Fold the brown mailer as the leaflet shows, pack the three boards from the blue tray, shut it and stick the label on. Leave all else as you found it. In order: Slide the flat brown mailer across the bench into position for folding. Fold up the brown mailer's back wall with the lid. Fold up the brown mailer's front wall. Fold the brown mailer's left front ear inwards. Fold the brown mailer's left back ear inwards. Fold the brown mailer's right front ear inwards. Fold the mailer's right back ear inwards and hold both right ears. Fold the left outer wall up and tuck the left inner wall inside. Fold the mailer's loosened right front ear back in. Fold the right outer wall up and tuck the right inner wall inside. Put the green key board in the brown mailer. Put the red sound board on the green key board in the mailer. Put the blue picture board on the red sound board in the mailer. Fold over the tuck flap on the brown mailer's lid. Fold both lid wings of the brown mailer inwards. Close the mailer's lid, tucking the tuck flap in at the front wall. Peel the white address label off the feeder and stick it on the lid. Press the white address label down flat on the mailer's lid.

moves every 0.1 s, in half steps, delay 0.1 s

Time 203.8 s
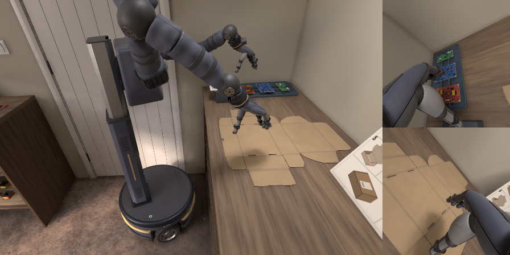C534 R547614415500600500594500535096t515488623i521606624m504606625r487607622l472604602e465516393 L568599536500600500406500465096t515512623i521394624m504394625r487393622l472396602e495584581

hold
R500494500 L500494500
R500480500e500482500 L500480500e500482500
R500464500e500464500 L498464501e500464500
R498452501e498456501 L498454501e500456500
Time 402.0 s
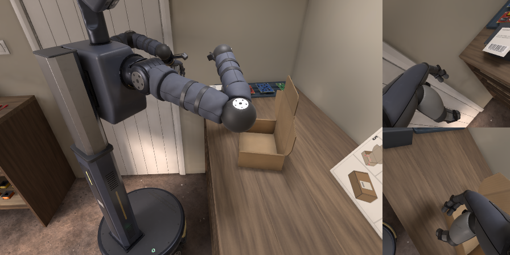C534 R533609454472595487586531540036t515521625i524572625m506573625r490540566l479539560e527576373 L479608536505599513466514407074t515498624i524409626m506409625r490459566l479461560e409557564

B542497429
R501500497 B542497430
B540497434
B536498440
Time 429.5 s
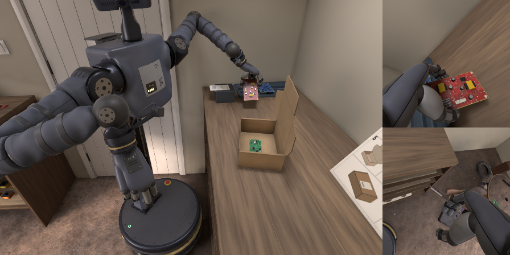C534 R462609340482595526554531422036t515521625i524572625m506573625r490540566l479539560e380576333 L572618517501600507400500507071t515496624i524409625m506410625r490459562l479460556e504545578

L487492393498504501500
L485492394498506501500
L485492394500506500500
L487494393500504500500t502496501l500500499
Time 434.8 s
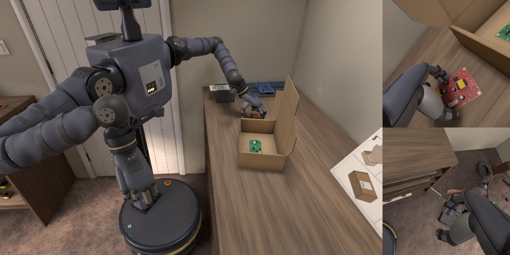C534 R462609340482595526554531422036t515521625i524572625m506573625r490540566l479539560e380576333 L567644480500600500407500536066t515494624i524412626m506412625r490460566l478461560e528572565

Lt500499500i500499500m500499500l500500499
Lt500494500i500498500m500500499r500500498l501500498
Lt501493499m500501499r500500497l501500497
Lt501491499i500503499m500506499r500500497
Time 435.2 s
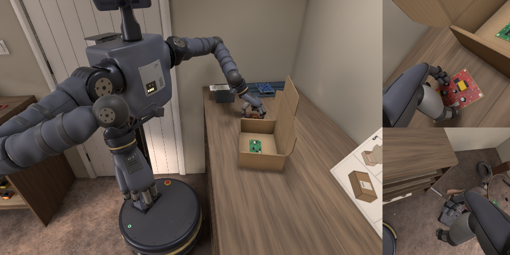C534 R462609340482595526554531422036t515521625i524572625m506573625r490540566l479539560e380576333 L567644480500600500407500536058t515489625i524417626m506415625r490460565l479461559e528572565

Li500504499r500500497l501500497
Lt500492500i500505500m500508500r500500497
Li500504500m500507499r500500497l501500498
Lr500500497l500500498
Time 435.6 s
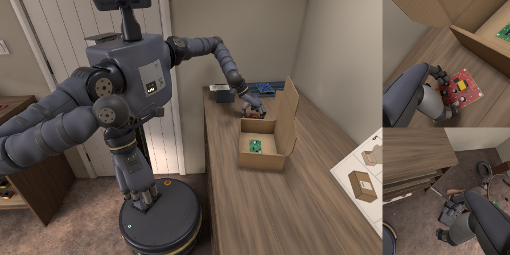C534 R462609340482595526554531422036t515521625i524572625m506573625r490540566l479539560e380576333 L567644480500600500407500536057t515489624i524418625m506415625r490460561l479461555e528572565

hold
Lt500491499m500506499r500499497l500500498
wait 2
L500500500r499499499l500499499
L500496500
L500494500
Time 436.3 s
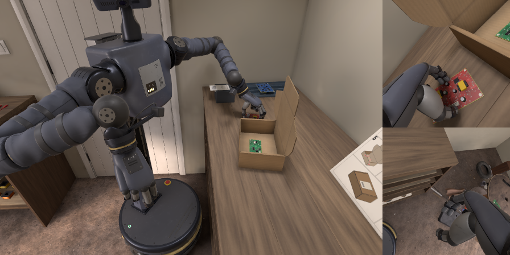C534 R462609340482595526554531422036t515521625i524572625m506573625r490540566l479539560e380576333 L567644480500600500407500536057t515489624i524418625m507415625r490459557l479460552e528572565

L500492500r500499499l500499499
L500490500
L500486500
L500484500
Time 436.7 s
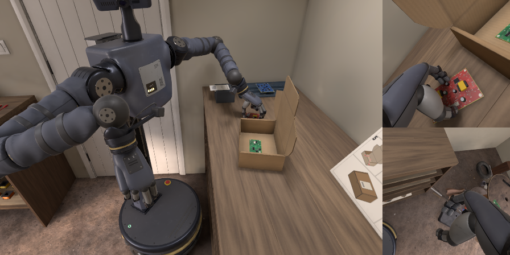C534 R462609340482595526554531422036t515521625i524572625m506573625r490540566l479539560e380576333 L567642480500600500407500536057t515489624i524418625m507415625r490458556l478459551e528571566

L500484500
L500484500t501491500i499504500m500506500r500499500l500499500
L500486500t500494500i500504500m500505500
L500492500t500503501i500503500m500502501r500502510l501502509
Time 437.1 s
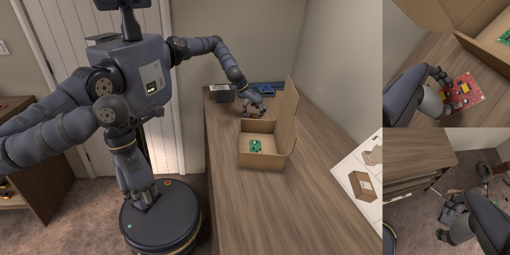C534 R462609340482595526554531422036t515521625i524572625m506573625r490540566l479539560e380576333 L567638480500600500407500536042t515479624i523422625m506422625r490458556l478458551e527570566

Lr500502507l501502506
hold
L500500500t500503500i500499500m500499500r500500502l500500502
L503500508t500510500i500490500m500491500r500500502
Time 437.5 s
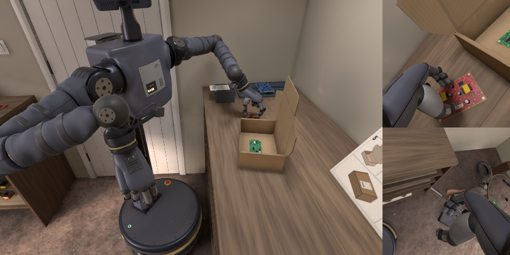C534 R462609340482595526554531422036t515521625i524572625m506573625r490540566l479539560e380576333 L567638480500600500407500536044t515483625i524424625m506423625r490460564l479460558e527570566

L505502518r500500502
L504504526
L504504526r500500501
L505504523
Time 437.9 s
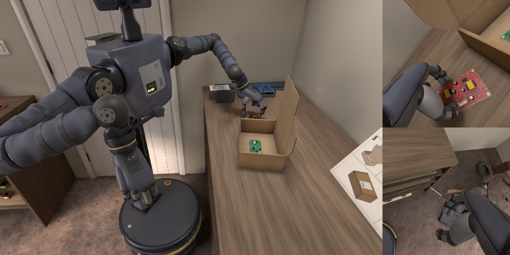C534 R462609340482595526554531422036t515521625i524572625m506573625r490540566l479539560e380576333 L568638485500600500407500536062t515492625i524414625m507415625r490460566l479460559e524567569

L504506521
L501510513
L500514507
L502518503
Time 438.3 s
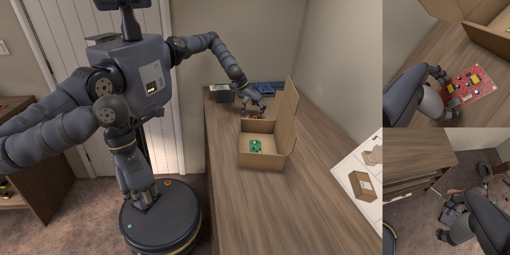C534 R462609340482595526554531422036t515521625i524572625m506573625r490540566l479539560e380576333 L569640488500600500407500536063t515492625i524414625m507415625r490460566l479460559e522566570

L501520502
L500516500
hold
hold
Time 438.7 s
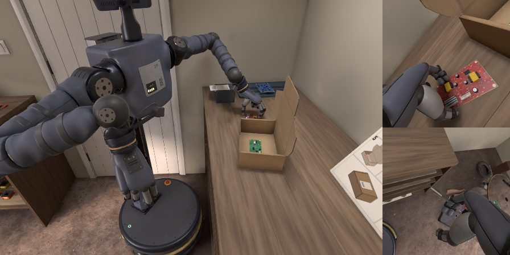C534 R462609340482595526554531422036t515521625i524572625m506573625r490540566l479539560e380576333 L569643488500600500407500536062t515492625i524414625m506415625r490460566l479460559e523567570

Lt500499499i500502500m500501500
Lt500490500i500511500m500510500
Lt500488500i500512500m500512500
Lt500496500i500502500m500502500
Lt501491499i500501500m500500499r500500498l500500499
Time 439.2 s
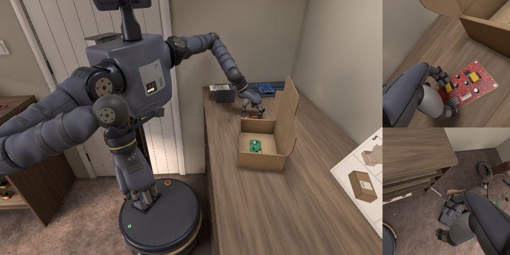C534 R462609340482595526554531422036t515521625i524572625m506573625r490540566l479539560e380576333 L569643488500600500407500536050t515487625i524422625m506422625r490460566l479460559e523567570

Lt501485498i499505500m500503499r500500497l500500497
Lt501484498i499507499m500506499l501500497
Lt501483498i499511499m500510499r500500497
Lr500500497l501499498
Lt501483497l500500498
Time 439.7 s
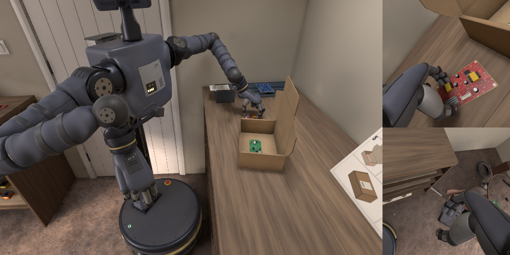C534 R462609340482595526554531422036t515521625i524572625m506573625r490540566l479539560e380576333 L569643488500600500407500536048t515484624i524421625m507421625r490460562l479460556e523567570

Lr500500497l500500498
Ll500500498
Lr500499497l500499498
hold
L500500500
L500498500r499499498l500499498
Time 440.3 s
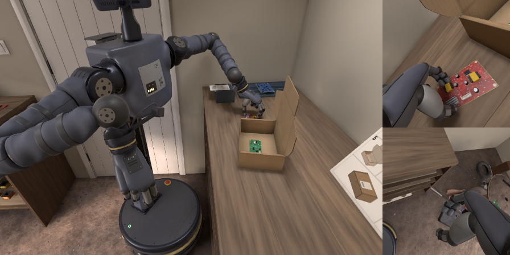C534 R462609340482595526554531422036t515521625i524572625m506573625r490540566l479539560e380576333 L569643488500600500407500536048t515485624i524422626m507422625r490459558l479459552e523567570

L500496500
L500492500
L500488500r500498499
L500484500
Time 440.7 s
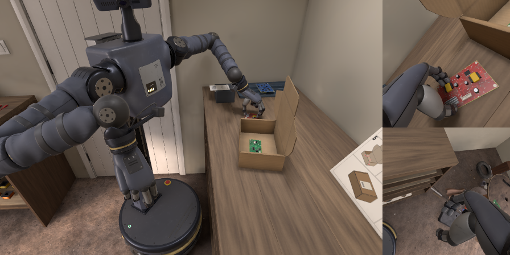C534 R462609340482595526554531422036t515521625i524572625m506573625r490540566l479539560e380576333 L569642488500600500407500536048t515485624i524422626m507422625r490458556l478458551e523567570

L500480500
L500480500
L500486500
L500494500
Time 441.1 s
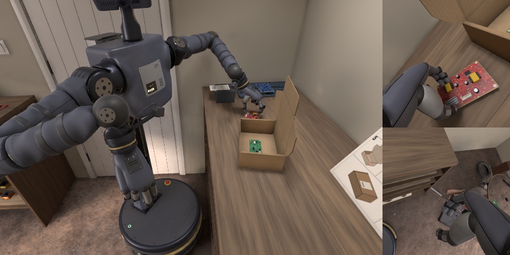C534 R462609340482595526554531422036t515521625i524572625m506573625r490540566l479539560e380576333 L569638488500600500407500536048t515485624i524422626m507422625r490457555l478458551e522565570

hold
hold
L500478500
L500454500
L500446500
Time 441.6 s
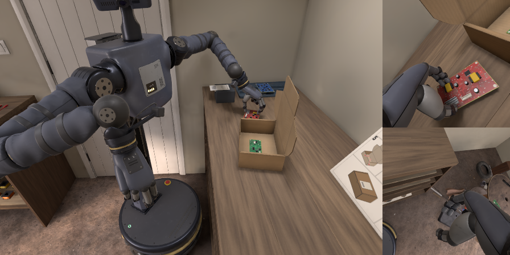C534 R463609340482595526554531422036t515521625i524572625m506573625r490540566l479539560e380576333 L569636488500600500407500536048t515485624i524422626m507422625r490457555l478458551e521565571

L499446498
L498446494
L499448487500498500500
L494462464500496500500
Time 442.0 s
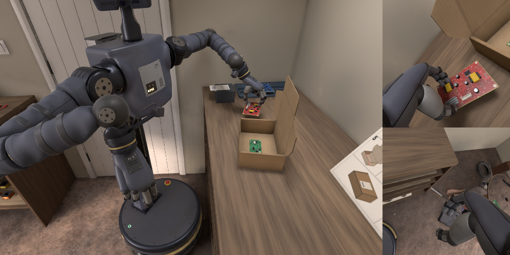C534 R462609340482595526554531422036t515521625i524572625m506573625r490540566l479539560e380576333 L569624487500600500407500536048t515485624i524422626m507422625r490457555l478458551e520562572

L489476441500496500500
L487490428501494502500
L490498424501492502500
L489500422500492500500e566542425
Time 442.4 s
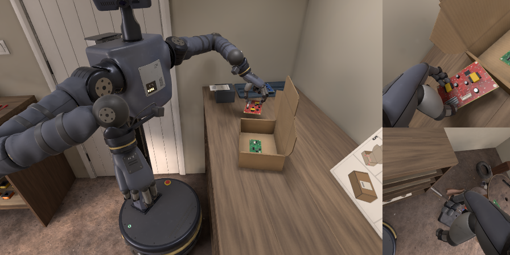C534 R462609340482595526554531422036t515521625i524572625m506573625r490540566l479539560e380576333 L567619474500600500405500532048t515485624i524422626m507422625r490457555l478458551e533571561

L486500421499494498500e561532421
L484498422500494500500
L485498424500494500500
L487500423500494500500
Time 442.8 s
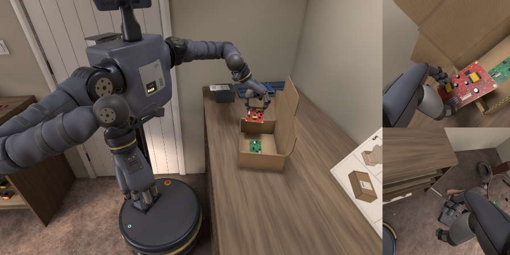C534 R462609340482595526554531422036t515521625i524572625m506573625r490540566l479539560e380576333 L564618457500600500404500527048t515485624i524422626m507422625r490457555l478458551e545578543

L487502423500494500500
L487500423500494500500
L485502424500494500500
L489514434499494498500
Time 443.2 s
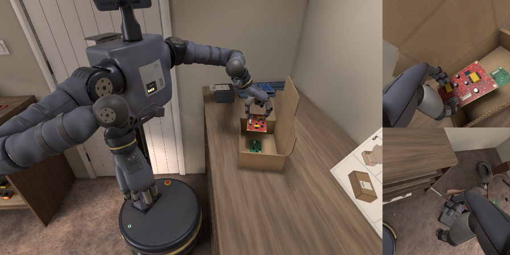C534 R462609340482595526554531422036t515521625i524572625m506573625r490540566l479539560e380576333 L561619442500600500403500523048t515485624i524422626m507422625r490457555l478458551e551583527

L490530447499496498500
L494546471500498500500e499520472
L498556489e494520494
L500558500e492522505
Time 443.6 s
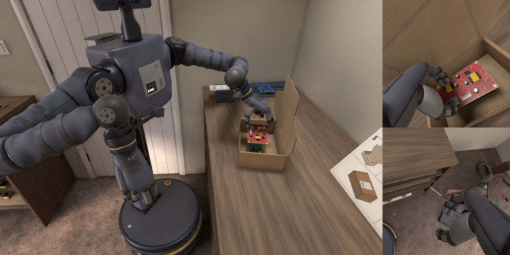C534 R462609340482595526554531422036t515521625i524572625m506573625r490540566l479539560e380576333 L559626431500600501402500520048t515485624i524422626m507422625r490457555l478458551e552589514

L499556503
L498542501
L500528500
L500522500
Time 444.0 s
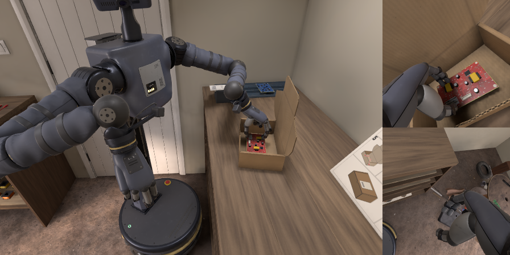C534 R462609340482595526554531422036t515521625i524572625m506573625r490540566l479539560e380576333 L559636431500600500402500520048t515485624i524422626m507422625r490457555l478458551e551592515

L498522501t502482497
L500512500
hold
hold
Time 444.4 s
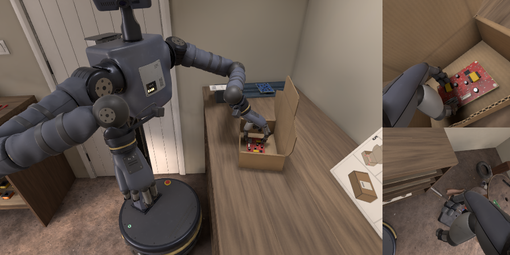C534 R462609340482595526554531422036t515521625i524572625m506573625r490540566l479539560e380576333 L559640431500600500402500520048t515485624i524422626m507422625r490457555l478458551e550594516

Lt501487498i500507499m499507498
Lt500495500i500502500m500502500
Lt500501500i500499500m500499500
Lt500502500i500498500m500498500
Lt500503500i500497500m500496500
Lt500504500i500496500m500496500
Lt500505500i500495500m500494500r500502504l500501504
